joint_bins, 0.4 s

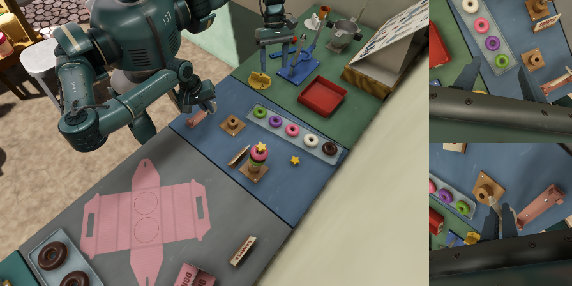R joints 97 19 -94 123 -103 70 -39, 345 49 941, 22 32 -92, -52 -76 -39, 7. L joints 121 84 -99 130 -84 76 22, 400 289 1046, 45 -22 -86, -43 -90 1, 62. Torso joints 347. Base. Camera 778 -269 1627, -40 31 -86, 62 78 0

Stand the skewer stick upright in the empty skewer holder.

153 100 118 130 102 146 91 0 128 128 128 128 128 128 128 143 128 128 128 128
